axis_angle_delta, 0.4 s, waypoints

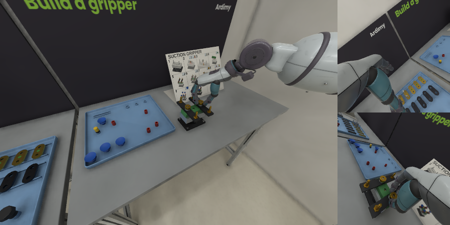R 621 -287 125, 3 3 -100, 69 73 4, 17, tips 22 40 152, 34 78 154, 9 77 154. L 505 547 357, 0 0 -100, -100 0 0, 119, tips 21 14 152, 30 -130 154, 6 -130 154. Base. Head -15 42. Camera 238 -22 443, 72 -19 -67, -26 -97 0

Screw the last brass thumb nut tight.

right position: -0.1 0.1 0.1; rotation: 0.00 -0.01 -1.00 31.9; gripper: 0.2; thumb: 0.4 2.9 -1.1; index: -0.3 -1.7 -0.6; middle: -0.1 -1.5 -0.7
left position: 0.0 0.0 0.0; rotation: 0.26 0.97 -0.05 0.2
base: 0.0 0.0 0.0
head: 0.1 0.0
